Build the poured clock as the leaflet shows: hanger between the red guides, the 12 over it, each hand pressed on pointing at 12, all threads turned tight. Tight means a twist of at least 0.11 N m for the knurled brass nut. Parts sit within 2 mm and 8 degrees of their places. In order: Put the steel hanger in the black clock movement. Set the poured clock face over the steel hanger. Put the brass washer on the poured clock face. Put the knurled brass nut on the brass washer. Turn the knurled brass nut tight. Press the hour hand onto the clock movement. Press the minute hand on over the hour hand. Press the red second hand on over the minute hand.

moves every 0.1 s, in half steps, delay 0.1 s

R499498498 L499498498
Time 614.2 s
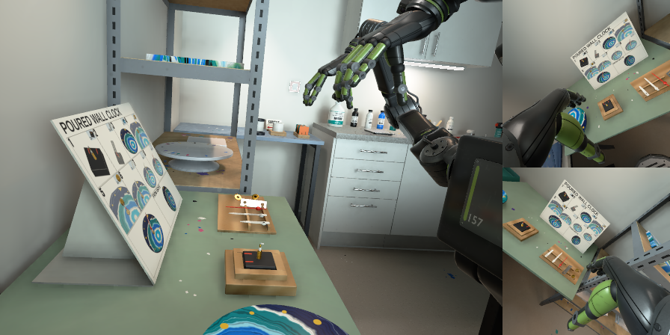C513 R557505486500600499401500483096t515488623i521606624m504606625r487607622l472604602e626507524 L553497397499600500599501516096t515512623i521394624m504394625r487393622l472396602e596468328

Lm500502500
Li498500500m500519499r500511501l500502501
Li496500500m500544485r500542494l502524507
Li495500500m502554462r502563467l506554496
Lm502539457r503548448l507560467
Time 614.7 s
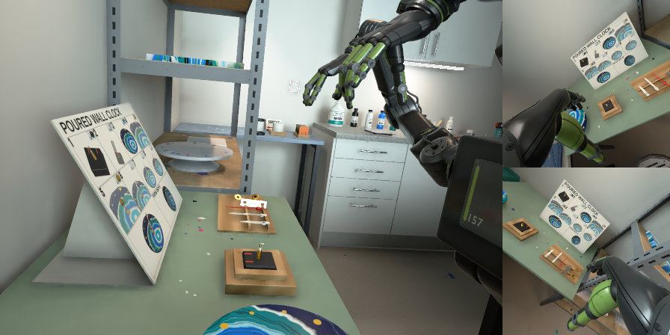C513 R557505486500600499401500483096t515488623i521606624m504606625r487607622l472604602e626507524 L553497397499600500599501516085t515512623i518395624m504430616r487426619l473413608e596468328

Li498500500m502515471l504536455
Lm501504488l501509467
Lm500501494l500499488
Lm500500496r500500495l501499495
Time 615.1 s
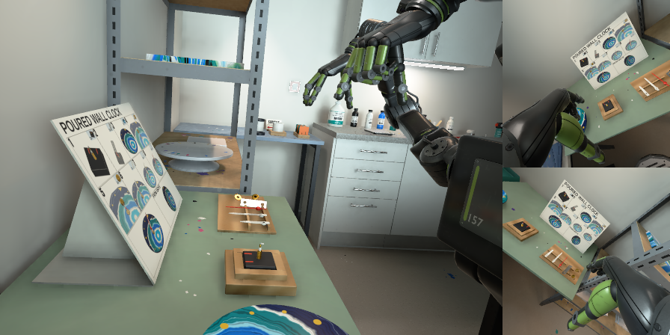C513 R557505486500600499401500483096t515488623i521606624m504606625r487607622l472604602e626507524 L553497397499600500599501516072t515512623i515395624m506457578r490460570l478462564e596468328

Ll501499496 B502495496
Lr500500498 B506484488
Lr500500499l500500499 B510471478
B512464472
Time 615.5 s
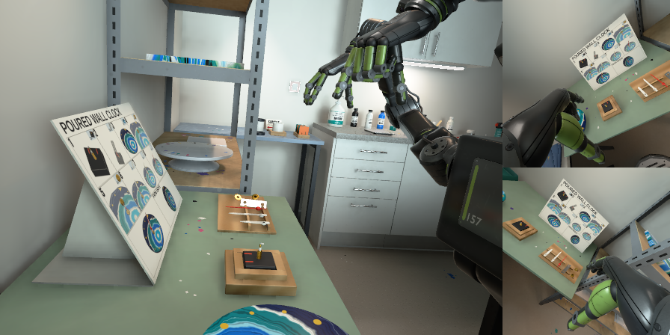C513 R558504491500600500401500486096t515488623i521606624m504606625r487607622l472604602e627508531 L552497401499600501599501514072t515512623i515394624m506456575r490460566l479461559e591468336

B512464473
B509473480
hold
L508496477
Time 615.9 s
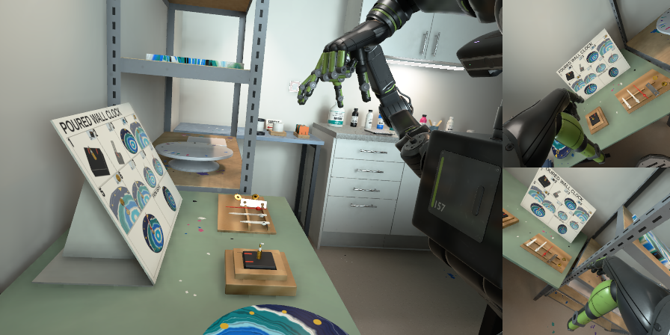C513 R557506513500600498400500493096t515488623i521606624m504606625r487607622l472604602e630507542 L544497424500600499600500507072t515512623i515394624m506456575r490460566l479461559e582468349

hold
hold
hold
hold
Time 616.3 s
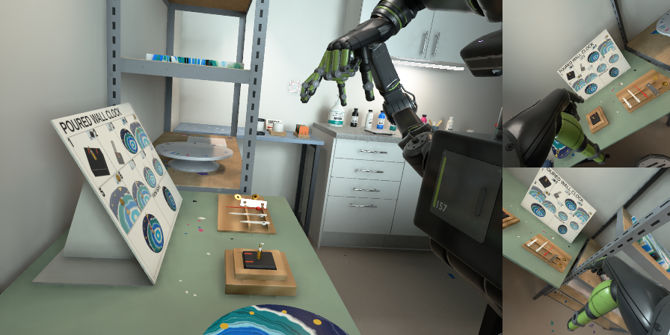C513 R558505508500600500400500493096t515488623i521606624m504606625r487607622l472604602e629508542 L546497419499600501600501507072t515512623i515394624m506456575r490460566l479461559e582468349

hold
hold
hold
hold
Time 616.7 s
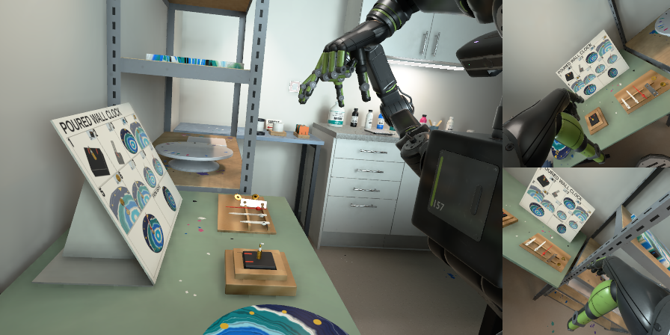C513 R558505510500600499400500492096t515488623i521606624m504606625r487607622l472604602e630507542 L546497421499600500600501507072t515512623i515394624m506456575r490460566l479461559e582468349

L495508506502500499500t500495501i500504501
L490518516504500501500
L484534524508502500500t500494501i500506501
L478548532513502500500t500493502i500508502m500500499
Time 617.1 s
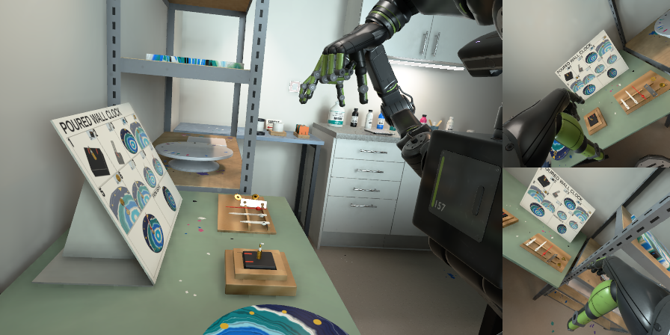C513 R558505510500600499400500492096t515488623i521606624m504606625r487607622l472604602e629508542 L544500423499600502600501507065t515508624i515399625m506456575r490460566l479461559e580470350

L470562540515502502500t500498500i500502500
L466572548517504501500
L464576553519504500500
L464576555519504500500e465534523
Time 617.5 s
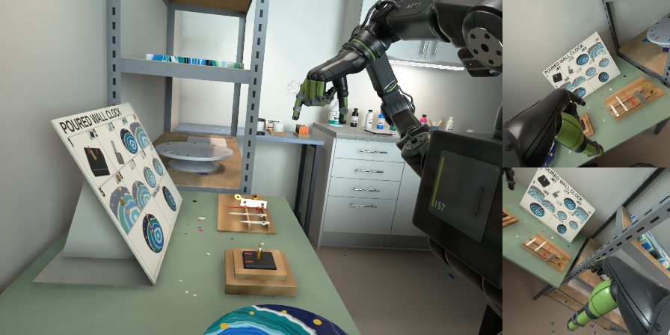C513 R558505510500600499400500492096t515488623i521606624m504606625r487607622l472604602e629507542 L538514434499599513600500505060t515504624i515402625m506456574r490460566l479461559e572477353

L466576554519502500500
L468574552520502502500
L466574552520504502500
L466574552519504500500e460560527
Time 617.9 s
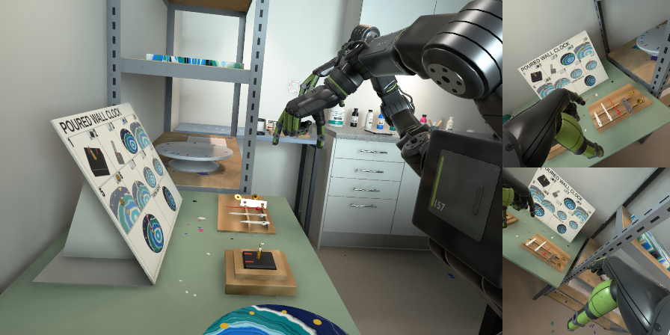C513 R558505510500600499400500492096t515488623i521606624m504606625r487607622l472604602e629507542 L530530446499596527600501502061t515505624i515402625m506456574r490460566l479461559e564486358

L466576552519504500500e457572530
L466576552520504502500e457586530
L466574552520502502500e461590531
L466572552518502503500e471584534
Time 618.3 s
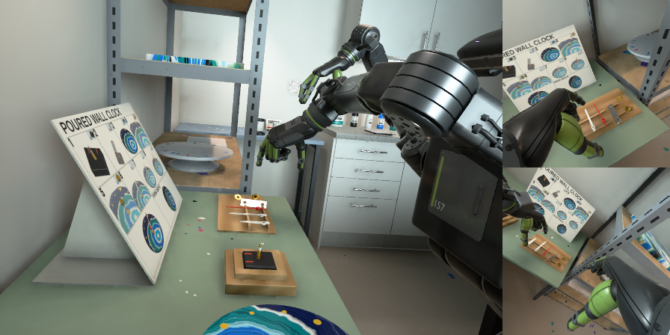C513 R558505510500600499400500492096t515488623i521606624m504606625r487607622l472604602e630507542 L523547459500592539600501499061t515505624i515402625m506456574r490460566l479461559e555503363

L466570552518504503500e476590532
L469570549517504501500e482590531
L474560544517502501500e490576528
L475548535513500502500e496568526
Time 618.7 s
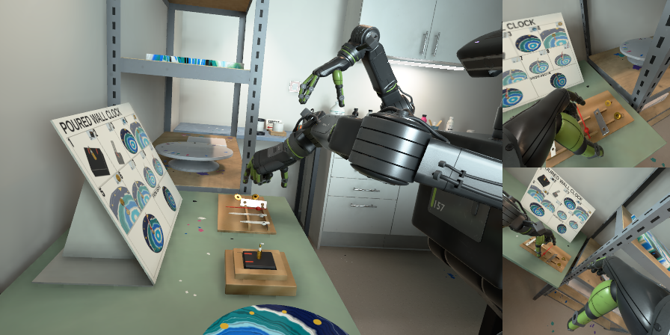C513 R558505510500600499400500492096t515488623i521606624m504606625r487607622l472604602e630507542 L516562471501587550600501497061t515505624i515402625m506456574r490460566l479461559e552521370

L482534524509500501500e498558521
L490520514507500502500e500534513
L495508506e501510504
hold
